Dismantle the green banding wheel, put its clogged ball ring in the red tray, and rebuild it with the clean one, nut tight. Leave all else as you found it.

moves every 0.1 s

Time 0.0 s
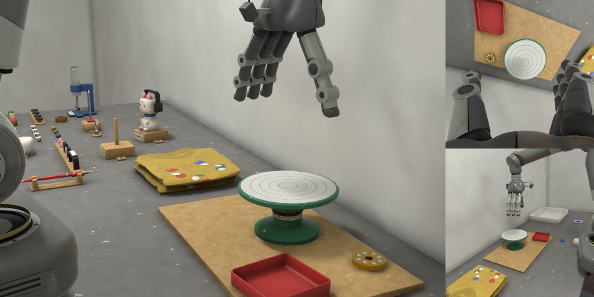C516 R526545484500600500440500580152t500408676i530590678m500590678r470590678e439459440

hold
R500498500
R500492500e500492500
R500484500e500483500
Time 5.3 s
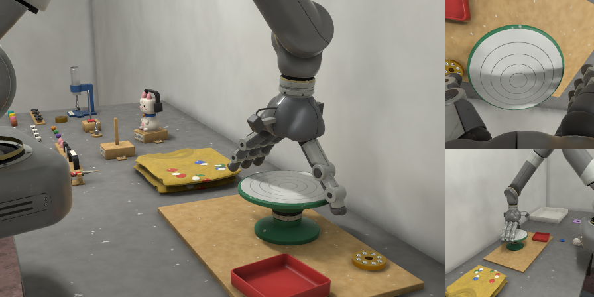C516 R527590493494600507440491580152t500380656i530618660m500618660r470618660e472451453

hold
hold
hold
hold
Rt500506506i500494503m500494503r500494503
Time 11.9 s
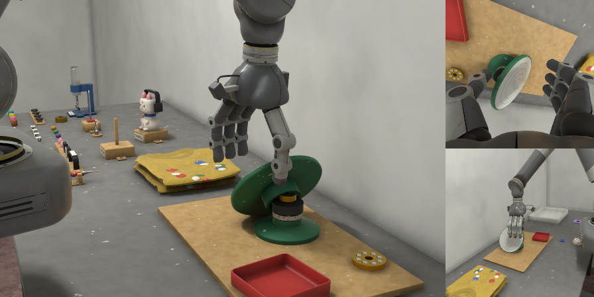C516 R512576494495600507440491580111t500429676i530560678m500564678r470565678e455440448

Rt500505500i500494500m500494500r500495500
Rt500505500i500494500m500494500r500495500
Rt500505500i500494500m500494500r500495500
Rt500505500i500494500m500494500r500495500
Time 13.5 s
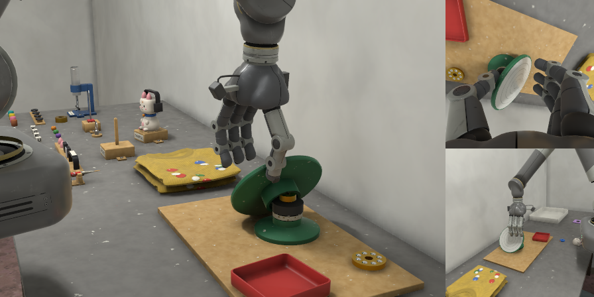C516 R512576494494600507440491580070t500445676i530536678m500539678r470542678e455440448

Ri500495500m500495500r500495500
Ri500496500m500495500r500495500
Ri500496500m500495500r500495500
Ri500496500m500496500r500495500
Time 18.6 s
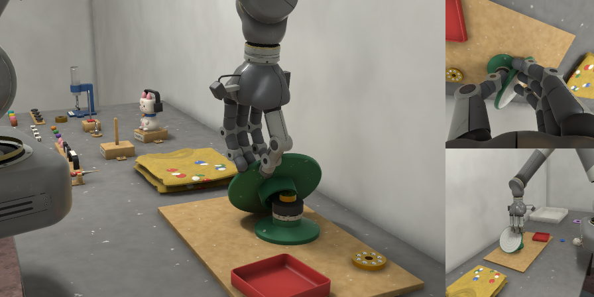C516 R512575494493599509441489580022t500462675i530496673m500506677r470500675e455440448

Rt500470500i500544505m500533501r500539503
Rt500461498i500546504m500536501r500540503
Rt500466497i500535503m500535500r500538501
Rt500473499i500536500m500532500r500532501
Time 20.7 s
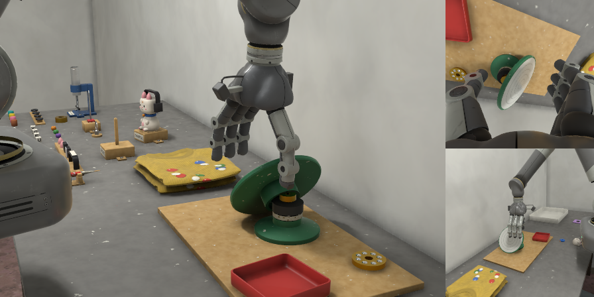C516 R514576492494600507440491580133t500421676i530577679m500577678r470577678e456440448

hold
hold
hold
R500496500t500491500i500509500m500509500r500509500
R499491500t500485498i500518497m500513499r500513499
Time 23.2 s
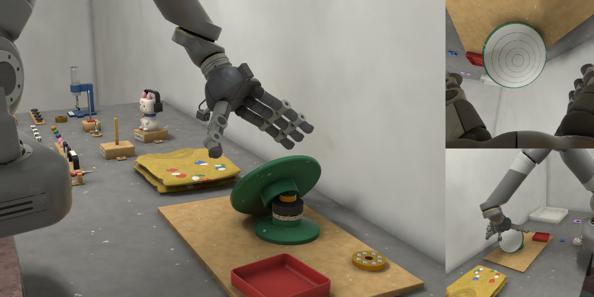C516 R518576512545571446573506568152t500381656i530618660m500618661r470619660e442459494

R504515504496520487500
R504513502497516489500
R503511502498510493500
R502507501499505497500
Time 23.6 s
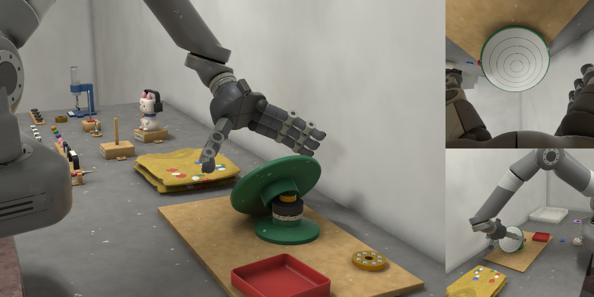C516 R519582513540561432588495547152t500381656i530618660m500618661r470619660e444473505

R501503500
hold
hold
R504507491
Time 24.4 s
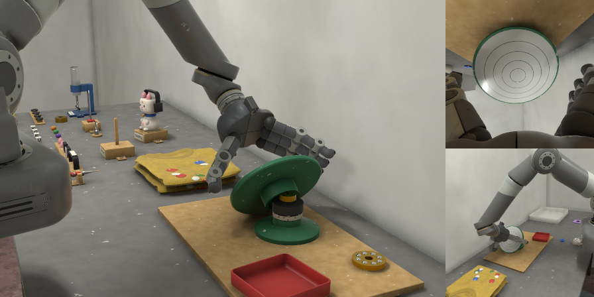C516 R523589505540560431589495546152t500381656i530618660m500618661r470619660e447476506

R505509489
R503506492
R502504496
hold
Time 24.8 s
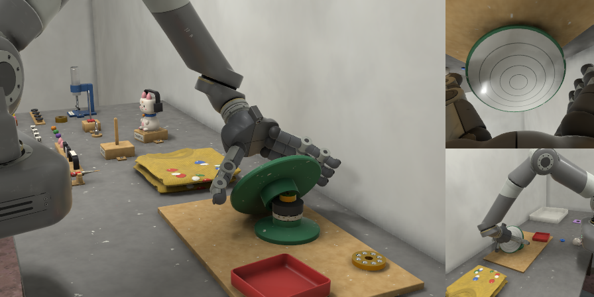C516 R525592502540560431588495546152t500381656i530618660m500618661r470619660e449477506

R500500499
hold
hold
R500499501501499499500t500504504i500495502m500495502r500495502
R499498502501498498500t500505505i500494503r500494503
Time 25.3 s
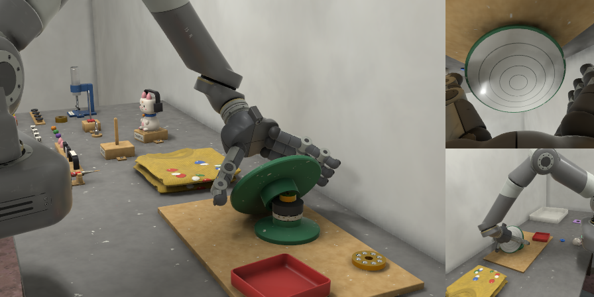C516 R525593502540561432588494547152t500381656i530617661m500617661r470618661e448476506

Ri500494503m500495502r500495502
Rt500505505i500495504m500495504r500495503
Rt500505505i500495504m500495504r500495503
Rt500506505r500495503
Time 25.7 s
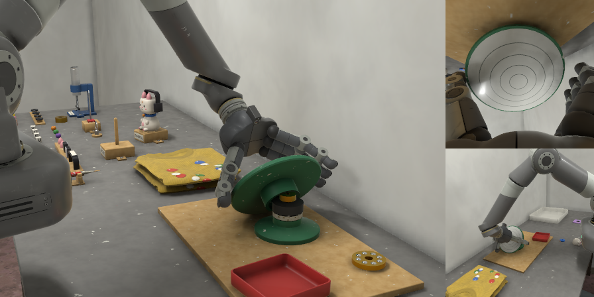C516 R525592502542560432588493548152t500387663i530609666m500610666r470610665e447476506

Rt500508506i500493505m500493505r500494505
R500499501t500509506m500493505
Rt500502501i500494504m500494504r500496503
R500499501t500501500i500495504m500494504r500494504
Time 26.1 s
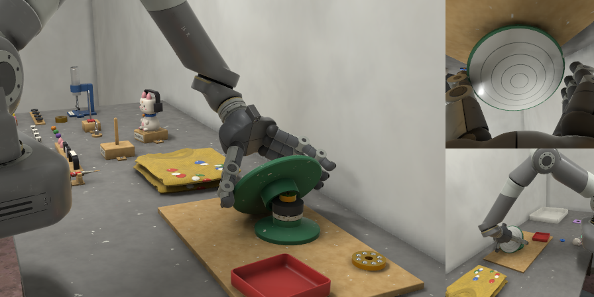C516 R524592502542560432588493548152t500393666i530603671m500603671r470605669e447476506

R501499501i500495503m500495503r500494504
R500499501i500495503m500495503
R500499501t500499499i500494503m500495503r500495503
Rt500498499i500496503r500495503
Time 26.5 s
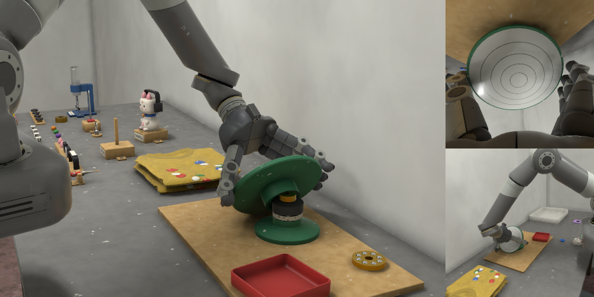C516 R524591503542560432588493548152t500392666i530598674m500597674r470599673e447475506

R500500501i500496503m500496503r500495503
Rt500498499i500496503m500496503r500496503
R499499500i500494503m500495503r500496503
R499499500i500493502m500499501r500495503
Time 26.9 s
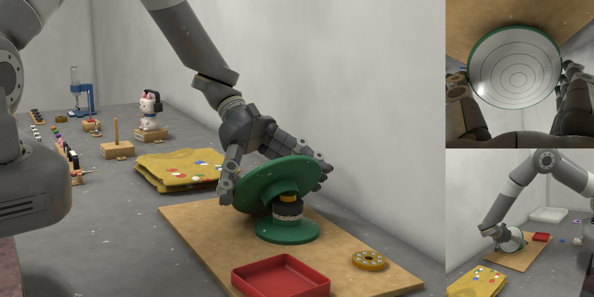C516 R524591503542560432587493548152t500390665i530592678m500595676r470594677e447475506

Ri500493501m500499500r500493502
Ri500501500r500493501
Ri500501500r500495500
Rt500507504i500495502m500493503r500498501
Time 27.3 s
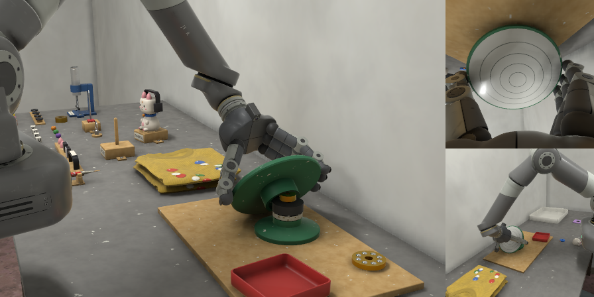C516 R524591503542560432588493548152t500390665i530591678m500594676r470589677e447475506

Rt500515509i500489504m500488505r500493504
Rt500524511i500484504m500483506r500487505
Rt500524511i500483504m500482506r500485505
Rt500524510i500483504m500481506
R500501499t500523510r500485504
hold
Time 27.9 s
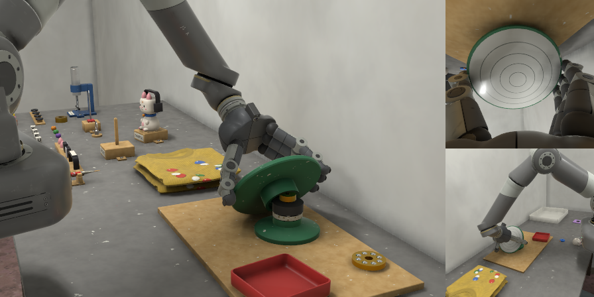C516 R524591503542560432587493548152t500395668i530588678m500592677r470588679e447476506

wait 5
R499500500
R499498501
R498497502
R498495504
R497493505
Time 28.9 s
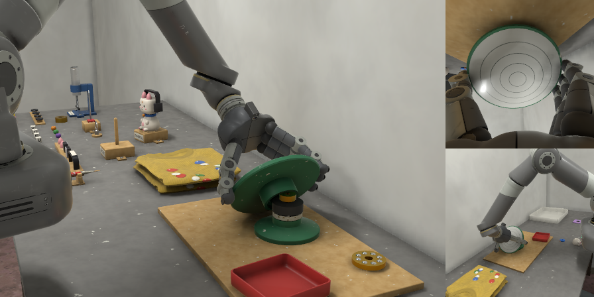C516 R524591504542560432587493548152t500395667i530588678m500592677r470587679e446475506

R498492505
R498492506t500523510i500482505m500481506r500487504
R497491507
R497491506
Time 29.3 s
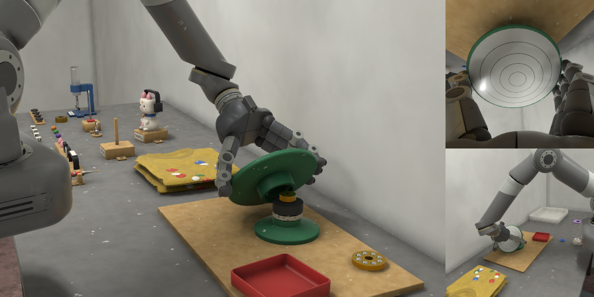C516 R523588507542560432588493548152t500395667i530587678m500592677r470587679e445474506

R497492505
R498494504
hold
hold
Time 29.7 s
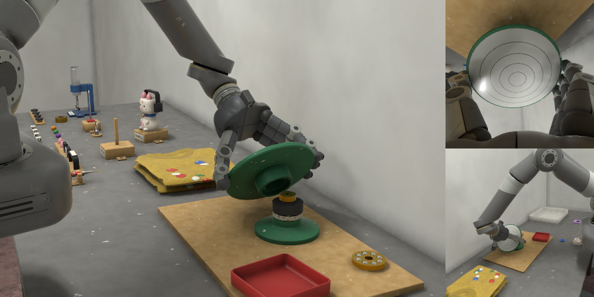C516 R522586508542560432588493548152t500394667i530587678m500592677r470587679e444474505

hold
hold
R498498503503499502500
R495498506506499503500
R493498508508499504500
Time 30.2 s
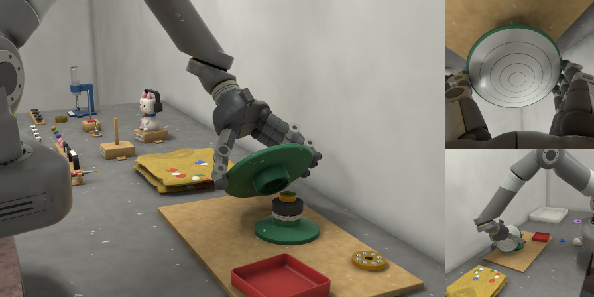C516 R521586510541565436587493548152t500394667i530587678m500592677r470587679e445471504

R492499509509498505500
R490498510510498506500
R488499509511498506500
R485500509512498506500
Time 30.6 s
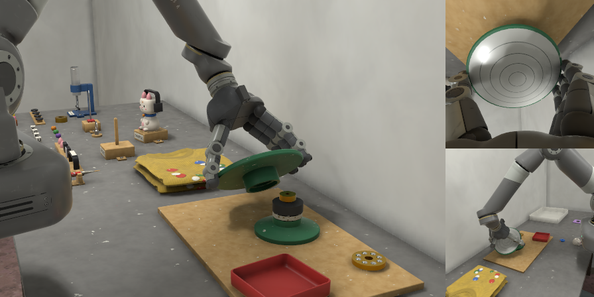C516 R516587515537578449586492550152t500394667i530587678m500592677r470587679e446464497

R483501508512499507500
R481500506513499508500
R479500503513498508500
R477500500514498507500
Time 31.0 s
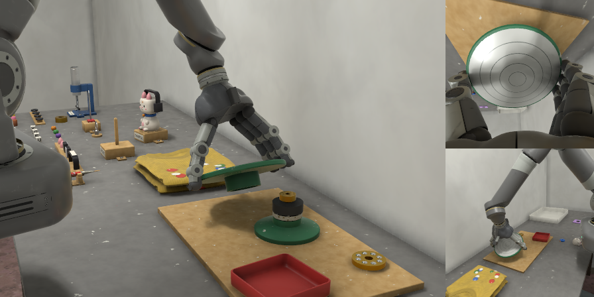C516 R507589517529590466586491551152t500394667i530587678m500592677r470587679e446456488

R476501498514498507500t500522510i500481505r500488504
R476501495513498507500
R476501494512498507500
R475500492512499507500
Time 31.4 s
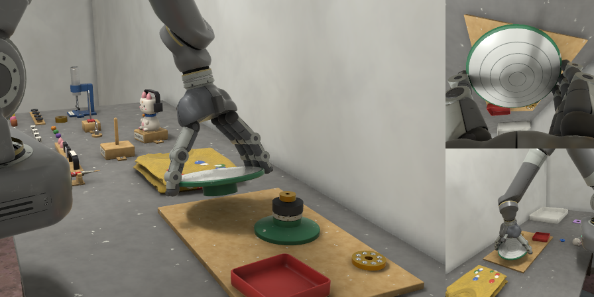C516 R496590516521597486585489552152t500394667i530587678m500592677r470587679e446447476

R475501490511499507500
R476501489510498507500
R476501489510498506500
R477501488508499505500
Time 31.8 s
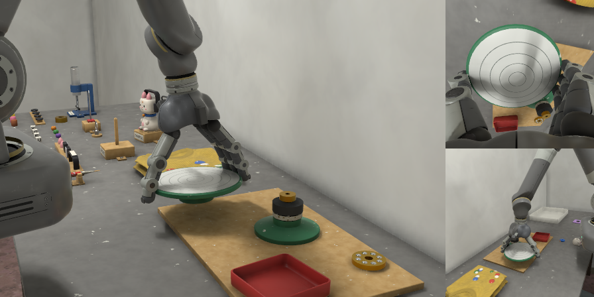C516 R485592512513599502584488552152t500394667i530587678m500592677r470587679e445442466

R477501487506500504500
R478501488
R478502488501500501500
R479502489500500501500
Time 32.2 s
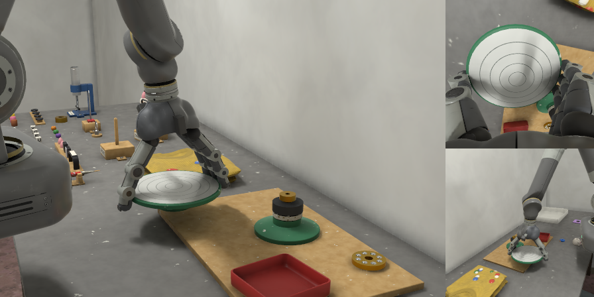C516 R475593507511599506585488552152t500394667i530587678m500592677r470587679e442439461

R480502488
R482503489
R483503490
R485503490
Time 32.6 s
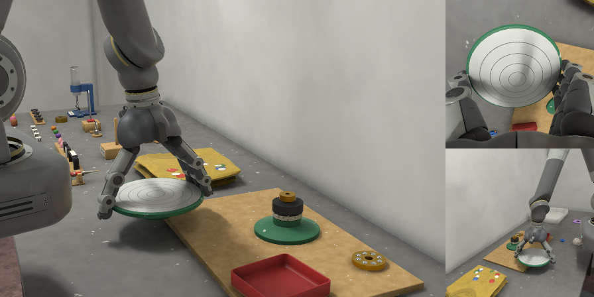C516 R468596502510599506585488552152t500394667i530587678m500592677r470587679e439438461

R486504491t500522510i500481505r500489503
R488505492
R490505493
R493504495
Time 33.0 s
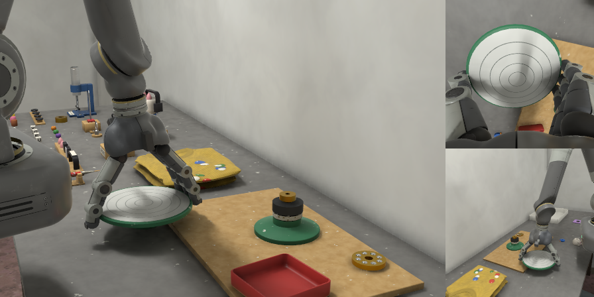C516 R463599499510599506585488552152t500394667i530587678m500592677r470587679e437438462

R495504497
R497502498
hold
hold
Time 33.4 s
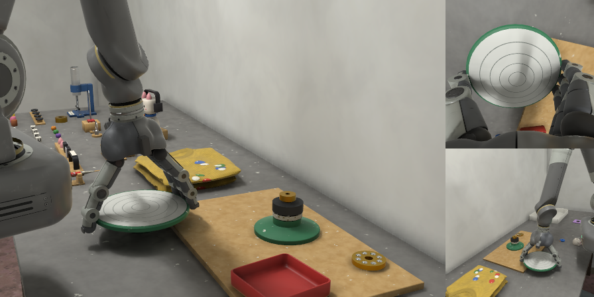C516 R462600499510599506585488552152t500394667i530587678m500592677r470587679e437439464

R500502499
R500507500
R500508500
R500505500
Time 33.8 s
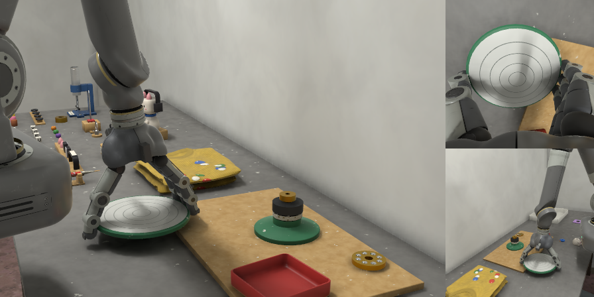C516 R462604499510599506585488552152t500394667i530587678m500592677r470587679e438441468

hold
hold
hold
R500502499t500516508i500485504m500486505r500493502
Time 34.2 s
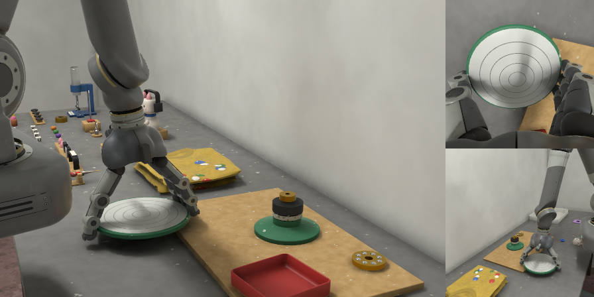C516 R462604499510599506585488552152t500394667i530587679m500592677r470587679e438441468

Rt500505503i500495502m500495502r500498501
Rt500499500i500501500m500501500r500501500
Rt500498500i500502500m500502499r500502500
Rt500498500i500503500m500503498r500503499
Rt500498499i500504499m500504497r500504498
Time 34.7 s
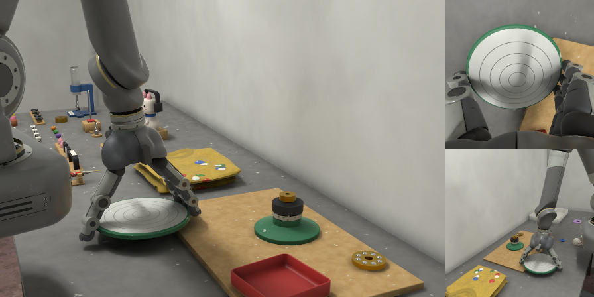C516 R462604498510599506585488552152t500390665i530590678m500594676r470590678e438441469

R500500500t500497497i500512493m500510493r500512493
Rt500492492i500518488m500518488r500519488
Rt500488488i500524484m500521486r500525484
Rt500491491i500519487
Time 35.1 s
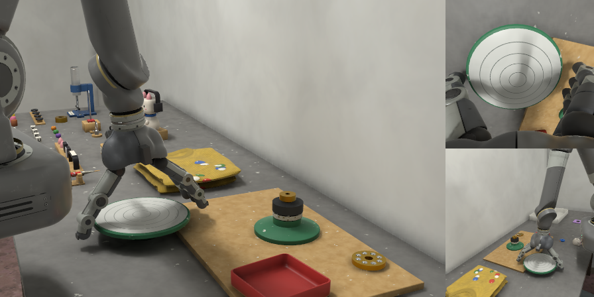C516 R462604498510599506585488552152t500382658i530611665m500614663r470612665e438441469

Rt500496495
Rt500499499
hold
R500498500
R500495500t500501501
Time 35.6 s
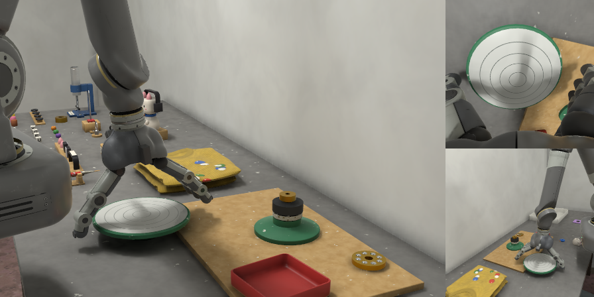C516 R462604499510599506585488552152t500379655i530618660m500618660r470618661e438441468

R500492500
R500488500
R500481500
R500476499
